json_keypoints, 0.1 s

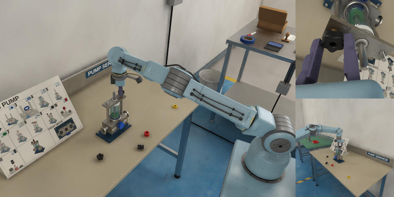R 746 -63 1014, -2 -2 -100, -48 88 0, 32. Base. Camera 220 840 1752, 32 -74 -59, -90 -42 5
{"arm": {"points": [749.2, -61.1, 1133.6, 758.7, -85.9, 1013.7, 734.2, -40.6, 1013.5]}, "base": [0.0, 0.0, 0.000]}

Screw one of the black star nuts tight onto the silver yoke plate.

{"arm": {"points": [749.2, -61.1, 1133.6, 761.1, -90.4, 1013.8, 731.8, -36.2, 1013.5]}}
